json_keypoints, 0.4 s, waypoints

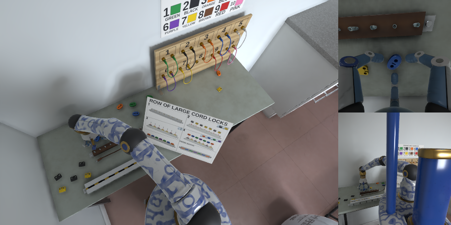R 557 376 12, 0 -1 -100, 36 93 -1, 53, tips 0 -34 136, 29 17 135, -30 18 136. Base. Camera 176 105 1016, 38 -16 -91, -29 -95 4
{"arm": {"points": [556.0, 377.3, 132.0, 543.3, 342.2, 12.3, 569.8, 409.9, 11.8], "thumb": [0.0, -34.3, 135.8], "index": [29.3, 16.9, 135.3], "middle": [-30.1, 17.6, 135.7]}, "base": [0.0, 0.0, 0.000]}

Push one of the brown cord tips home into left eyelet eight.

{"arm": {"points": [556.1, 377.3, 119.4, 543.4, 342.1, -0.4, 570.0, 410.2, -0.9], "thumb": [0.0, -34.9, 135.6], "index": [29.5, 17.1, 135.4], "middle": [-30.3, 17.8, 135.8]}, "base": [0.1, 0.1, 0.000]}
